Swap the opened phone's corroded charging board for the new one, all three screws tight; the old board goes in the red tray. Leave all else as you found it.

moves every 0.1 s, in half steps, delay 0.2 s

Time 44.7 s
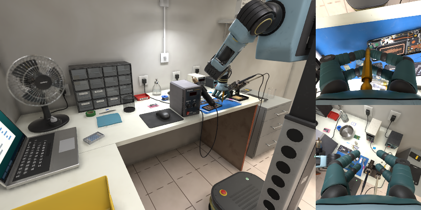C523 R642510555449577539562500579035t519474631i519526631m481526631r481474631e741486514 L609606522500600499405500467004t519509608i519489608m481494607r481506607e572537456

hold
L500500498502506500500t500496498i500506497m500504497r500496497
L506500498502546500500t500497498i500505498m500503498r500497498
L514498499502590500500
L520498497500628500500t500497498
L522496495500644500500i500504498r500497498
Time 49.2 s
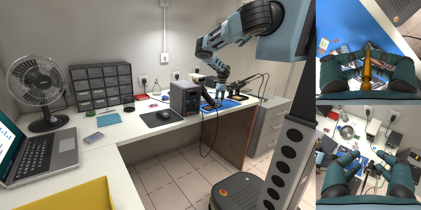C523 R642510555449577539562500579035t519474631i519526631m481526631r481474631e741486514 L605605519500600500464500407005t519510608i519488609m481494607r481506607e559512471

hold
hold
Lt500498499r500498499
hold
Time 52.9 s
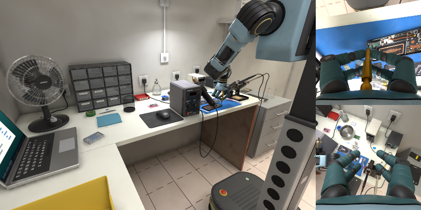C523 R642510555449577539562500579035t519474631i519526631m481526631r481474631e741486514 L609605521501600499405500468004t519509608i519489608m481494607r481505607e571537456

hold
L500506498
hold
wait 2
L500500498500500500500
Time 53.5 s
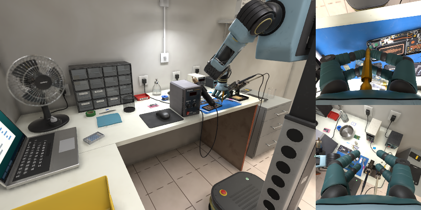C523 R642510555449577539562500579035t519474631i519526631m481526631r481474631e741486514 L609605521501600499405500467004t519509608i519489608m481494607r481505607e571537456

hold
hold
hold
L500498498
hold
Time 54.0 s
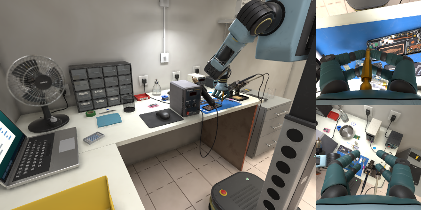C523 R642510555449577539562500579035t519474631i519526631m481526631r481474631e741486514 L609605522501600499405500468004t519509608i519489608m481494607r481505607e571536456

hold
Lm500504496r500495496
Lm500504497r500496497
L498502496t500498498i500503498m500501498r500499498
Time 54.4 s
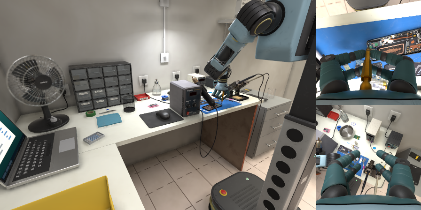C523 R642510555449577539562500579035t519474631i519526631m481526631r481474631e741486514 L609605522501600499405500468004t519509608i519489608m481494607r481505607e571536456

L498506496t500501500i500499500m500498500r500502500
L498506496502502502500t500502500i500497500m500496500r500504500
L500506496502504502500t500504500i500496500m500494500r500506500
L504506498502532502500
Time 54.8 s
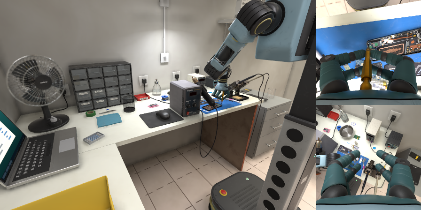C523 R642510555449577539562500579035t519474631i519526631m481526631r481474631e741485514 L609605521501600499405500468006t519510608i519488609m481493607r481506607e571537456

L512504499500576500500m500497500r500503500
L518504497500616500500i500501500m500497501r500504501
L522504495500640500500i500501500
L519504489500648500500t500500501m500498502
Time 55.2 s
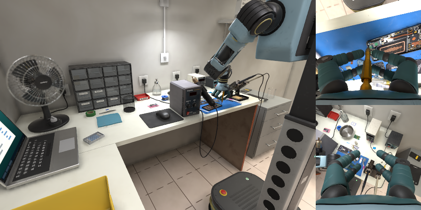C523 R642510555449577539562500579035t519474631i519526631m481526631r481474631e741486514 L609606521500600500402500481013t519514608i519485609m481488607r481512607e571536457

L519504487500652500500r500501501
L515504481500652498500
L513504477500652498500
L508504475500652498500
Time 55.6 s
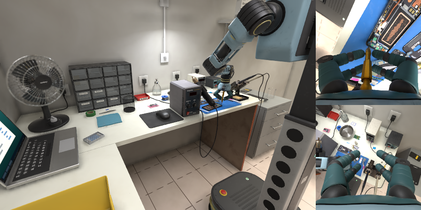C523 R642510555449577539562500579035t519474631i519526631m481526631r481474631e741486514 L613606520499600500423500563012t519514609i519486609m481486609r481514608e569532461

L504504474500652500500
L498504472500652500500
L492504472500652500500
L488504475498652498500
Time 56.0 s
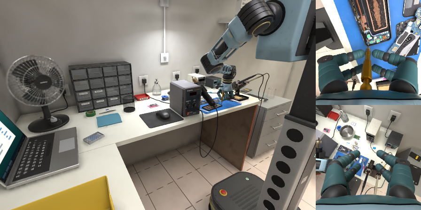C523 R642510555449577539562500579035t519474631i519526631m481526631r481474631e741486514 L615606517500600500484500599012t519514609i519486609m481485609r481514609e566529462

L482504477498652498500
L481504481498654498500
L475504484498654500500
L475504490498654500500
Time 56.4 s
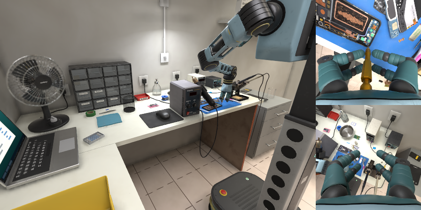C523 R642510555449577539562500579035t519474631i519526631m481526631r481474631e741486514 L613605514500600500570500572012t519514609i519486609m481485609r481514609e560524464

L474504494498652500500
L474504500498652498500
L472504504498652498500
L476504508498652500500
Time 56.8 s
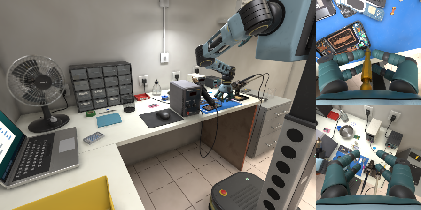C523 R642510555449577539562500579035t519474631i519526631m481526631r481474631e741486514 L610606512499600500600501507012t519514609i519486609m481485609r481514609e558521465

L479506513500652500500
L483504517500652500500
L487504519500652500500
L491504521498652500500
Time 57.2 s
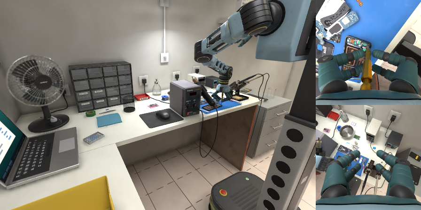C523 R642510555449577539562500579035t519474631i519526631m481526631r481474631e741486514 L607606514500600501565500424012t519514609i519486609m481485609r481514609e556515468

L495504522500652502500
L499504518500624502500
L501504510500580502500
hold
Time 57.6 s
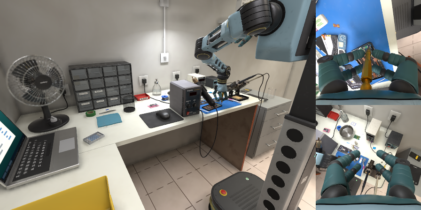C523 R642510555449577539562500579035t519474631i519526631m481526631r481474631e741486514 L606606518501600500489500401012t519514609i519486609m481485609r481514609e559512471

hold
hold
hold
Lt500495500i500504501m500505500r500495500
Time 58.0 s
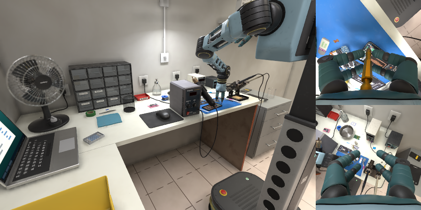C523 R642510555449577539562500579035t519474631i519526631m481526631r481474631e741486514 L606606519500600500465500406012t519514609i519486609m481485609r481514609e560512471

L498504498500498500500
L498504498500496500500t500495499i500505500m500505500
Lt500500499i500500499m500505500r500495500
L498506496500496500500i500499499m500505500r500495500
L498506496500488502500m500505500r500495500
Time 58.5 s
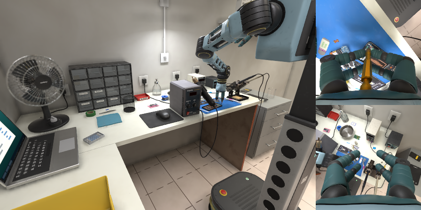C523 R642510555449577539562500579035t519474631i519526631m481526631r481474631e741486514 L606605519500600500465500406006t519511610i519488610m481490609r481510609e560512471

L495504490500450502500t500498499i500502499m500501499r500500499
L495504482500408502500t500496498i500506497m500503497r500498497e489516487
L496504476500372500500t500494496i500509495m500505494r500495494
L500504474500356500500m500506495r500494495
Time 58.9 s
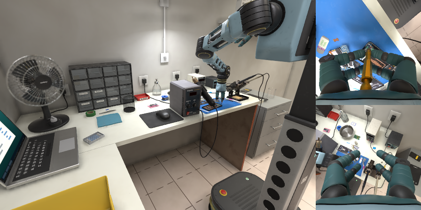C523 R642510555449577539562500579035t519474631i519526631m481526631r481474631e741486514 L606606518500600500478500402007t519511609i519488609m481493609r481507609e559512471

L504506476500350500500t500494496i500508495r500494496
L509504477500348502500
L513504479500348502500
L517504483500348502500
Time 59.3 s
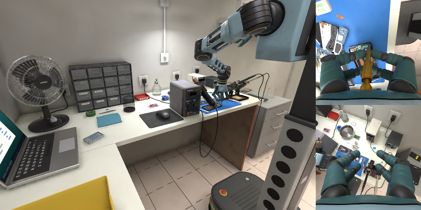C523 R642510555449577539562500579035t519474631i519526631m481526631r481474631e741486514 L606606515501600500551499414004t519510609i519490608m481494607r481506607e556516468

L519504487500348500500
L519504491500348500500
L522504497500348500500
L520504501500348500500
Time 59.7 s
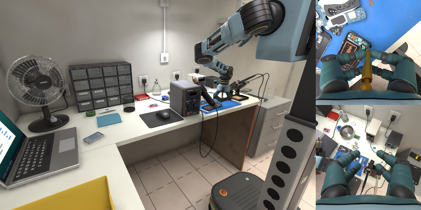C523 R642510555449577539562500579035t519474631i519526631m481526631r481474631e741486514 L608605513500600500595500470004t519510609i519489609m481494607r481506607e556519466

L520504507500346500500
L519504509500346500500
L515504513500346500500
L511504517498348500500
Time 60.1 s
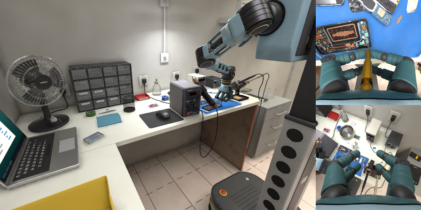C523 R642510555449577539562500579035t519474631i519526631m481526631r481474631e741486514 L612605513500600500581499558004t519510609i519489609m481494607r481506607e560524464

L507504520498348500500
L501506520500348500500e533530488
L497504520500348500500
L493504518500348500500
